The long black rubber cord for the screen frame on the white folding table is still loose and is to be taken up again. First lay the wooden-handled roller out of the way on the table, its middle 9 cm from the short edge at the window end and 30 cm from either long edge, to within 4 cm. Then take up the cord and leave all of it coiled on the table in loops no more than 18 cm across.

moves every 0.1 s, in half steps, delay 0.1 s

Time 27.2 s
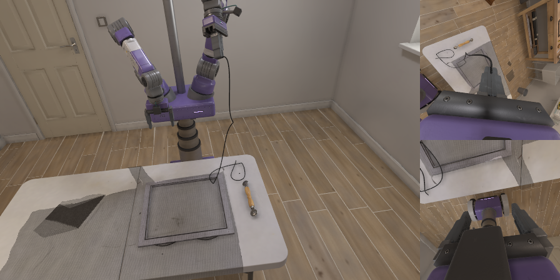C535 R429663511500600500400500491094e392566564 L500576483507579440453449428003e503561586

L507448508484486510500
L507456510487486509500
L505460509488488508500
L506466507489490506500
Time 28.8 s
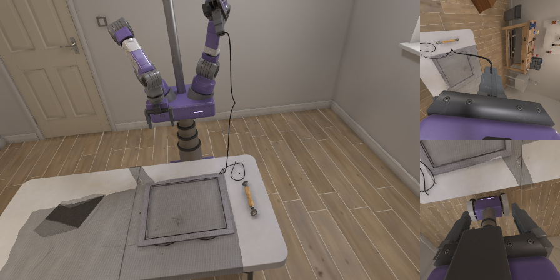C535 R429663511500600500400500491094e392566564 L503559486509567427474431433003e504559592

L512512503500474524500
L519520507503468528500
L526526510505468527500
L536534517508468526500
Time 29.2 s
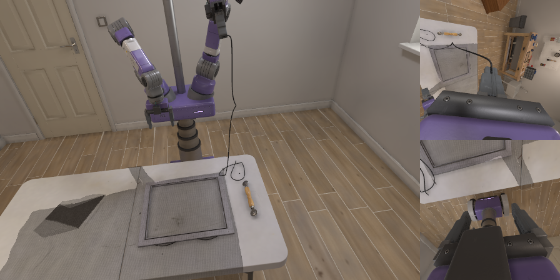C535 R429663511500600500400500491094e392566564 L506562488511570430498429429003e505559593

L542538524511468525500
L547540533511466523500
L550544539512464521500
L553544551510462520500
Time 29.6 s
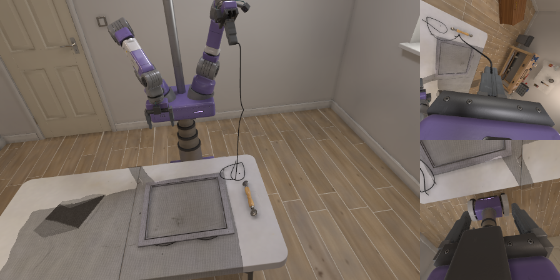C535 R429663511500600500400500491094e392566564 L515570493514577438529437428003e507559595

L555544561509462519500
L555544572507462519500
L554542578508460517500
L551542581506458516500
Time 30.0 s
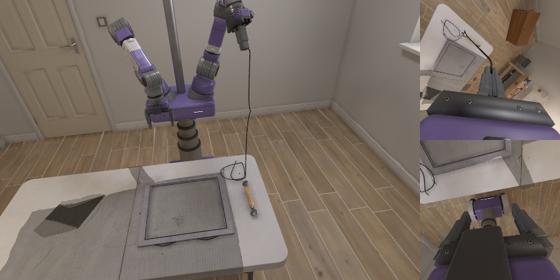C535 R429663511500600500400500491094e392566564 L527580507519583448557447437003e511559605

L545544583504458515500
L539544582501458516500
L528546577501458518500
L516550565501458518500
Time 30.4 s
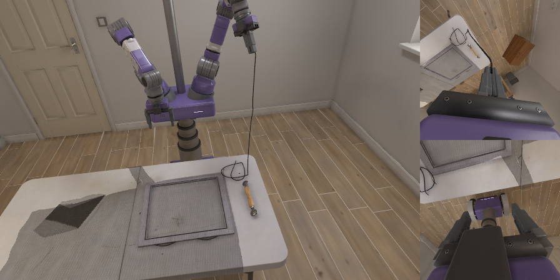C535 R429663511500600500400500491094e392566564 L537590525524587456580457459003e515560620

L505554555500456520500
L492556540499456522500
L480558528498456523500
L467560513497456525500e503502508
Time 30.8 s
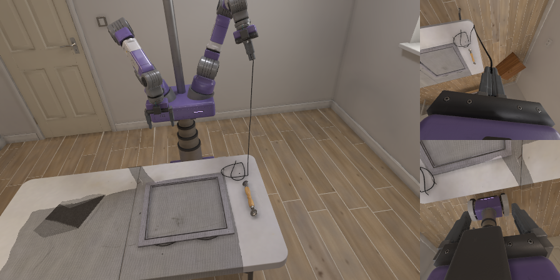C535 R429663511500600500400500491094e392566564 L537602536524590464595470488003e516561630

L461560499496454527500
L454558485496452527500
L451554473496452527500
L450548461496452527500
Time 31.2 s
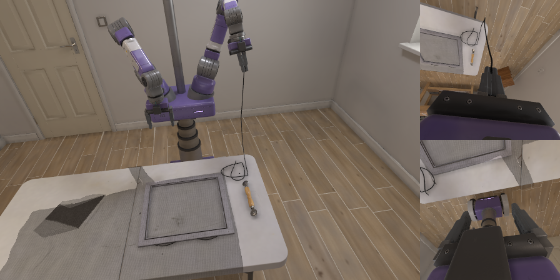C535 R429663511500600500400500491094e392566564 L528615535518593469597489523003e515561629

L454542452494450526500
L457534440495448524500
L464526430495448524500
L470518422494448522500
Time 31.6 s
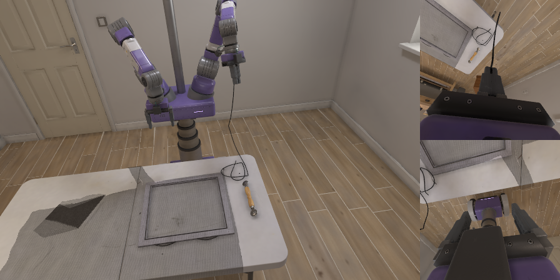C535 R429663511500600500400500491094e392566564 L518623523511595471581508558003e514559617

L478512419493448519500
L487508419493448519500
L497506421496448518500
L507508428496448518500
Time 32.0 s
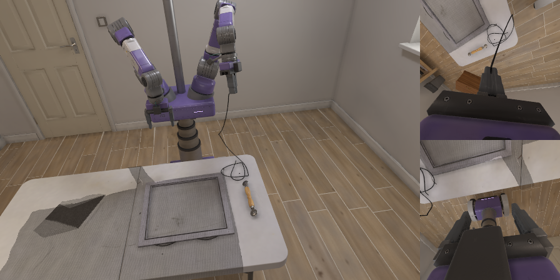C535 R429663511500600500400500491094e392566564 L514626504508596472546521586003e511561594

L517512435495448515500
L528518449498448514500
L537524462500450513500
L547532475501450512500
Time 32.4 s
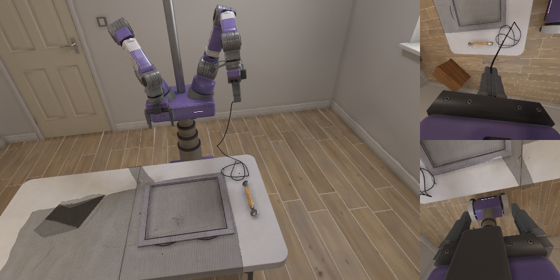C535 R429663511500600500400500491094e392566564 L518629493507596474512525596003e510564584

L553542490502452510500
L556550504504454511500
L555554515504456511500
L553560524507458510500
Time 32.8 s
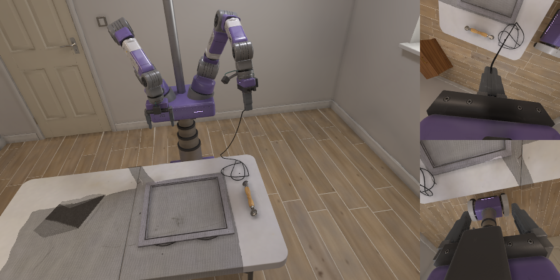C535 R429663511500600500400500491094e392566564 L530639491508597479475522594003e511568577

L545564532507458510500
L532570539507462508500
L519572544509464509500
L500574547509466509500
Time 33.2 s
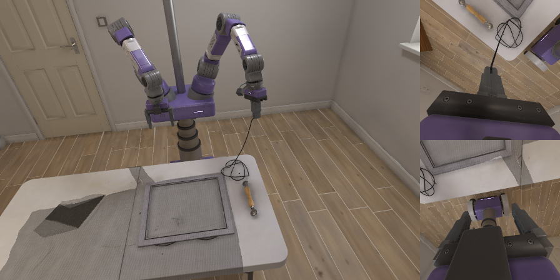C535 R429663511500600500400500491094e392566564 L538653499506599487446515583003e514570575

L485576546507470508500
L471576544506480505500
L462572540507488503500
L458570533507494503500
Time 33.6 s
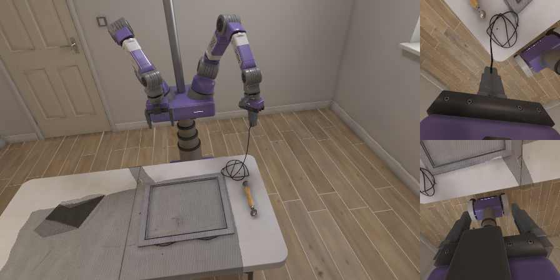C535 R429663511500600500400500491094e392566564 L534670509503600493431507572003e514571573

L458568524505498503500
L460564510505500504500
L467558496
L479552479502500501500
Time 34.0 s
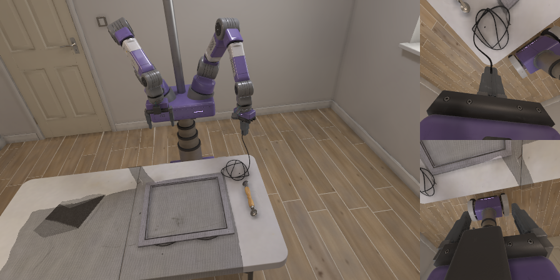C535 R429663511500600500400500491094e392566564 L526684513501600498429502571003e513574568

L491544463502500501500
L503536446
L514532436
L519530431
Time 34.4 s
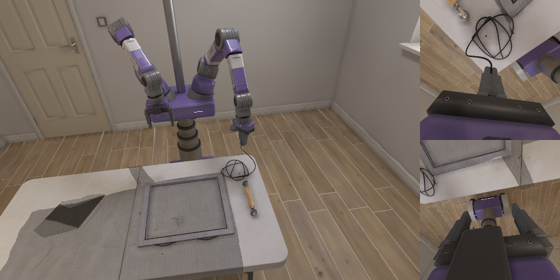C535 R429663511500600500400500491094e392566564 L525694503500600499429501571003e512582558

L520528434
L514528441
L508530451
L496536470
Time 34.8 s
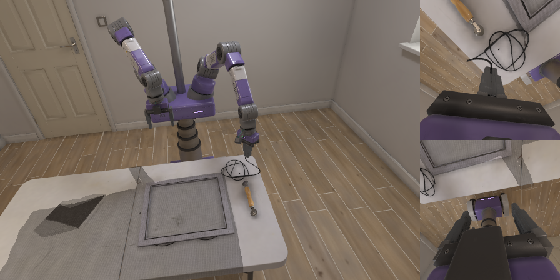C535 R429663511500600500400500491094e392566564 L528700490500600499429501571003e512595549

L483540490500500500500
L465546514
L452550537
L443550551
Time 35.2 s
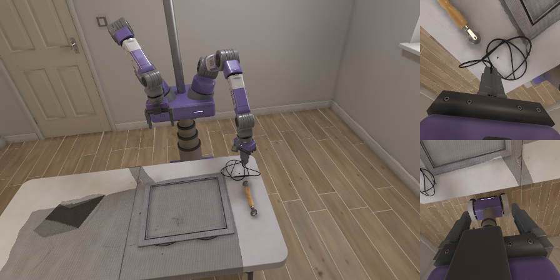C535 R429663511500600500400500491094e392566564 L523710490500600499429501571003e510601545

L439548560502500501500e478492496
L441546561e479494497
L445540556500502500500e478496496
L457528544500506500500
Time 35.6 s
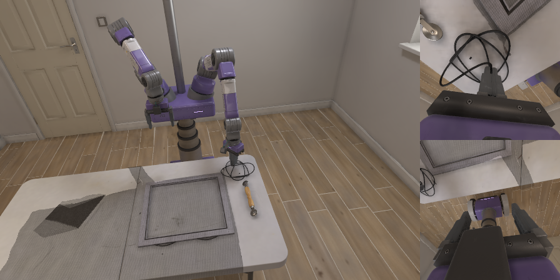C535 R429663511500600500400500491094e392566564 L510720502500600500429500571003e505599544

L472518531500508500515
L486510516
L497504505502502501500
hold
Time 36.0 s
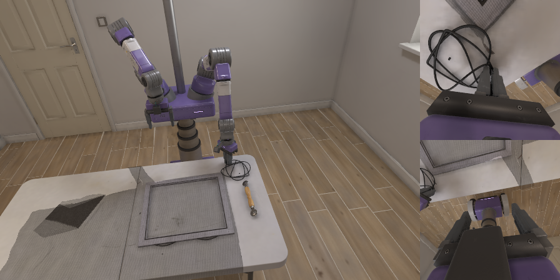C535 R429663511500600500400500491094e392566564 L505724508500600499432501574015e502599544

hold
hold
L500480500
L500458500
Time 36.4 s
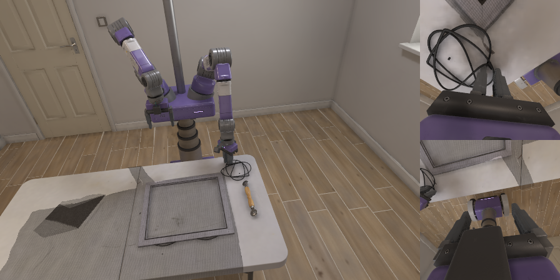C535 R429663511500600500400500491094e392566564 L505723508500600500432500574018e502599544

L500440496
L502430490500500500540
L508420477500500500540
L512412466500500500540
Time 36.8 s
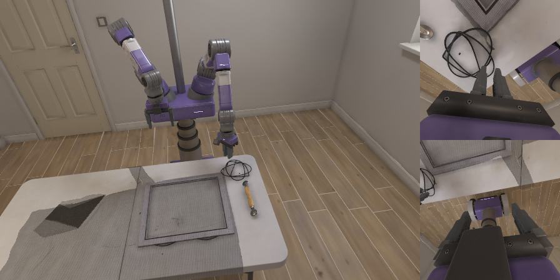C535 R429663511500600500400500491094e392566564 L505709506500600500432500574018e502591548

L514408456500500500540
L514408451500500500540
L513418453500500500540
L512430459500500500540
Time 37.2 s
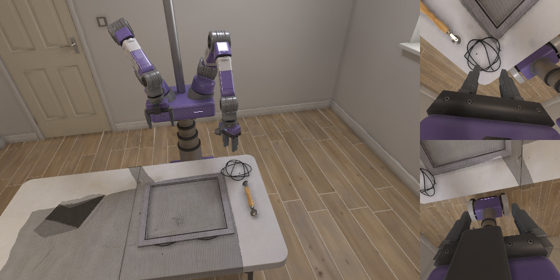C535 R429663511500600500400500491094e392566564 L509687496500600500432500574058e502583555

L509450471500500500532
L507468481
L504486491
hold
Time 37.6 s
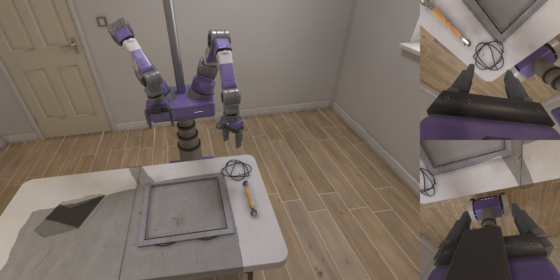C535 R429663511500600500400500491094e392566564 L510680491500600499432500574074e502582555

hold
L499500502
hold
L500500500
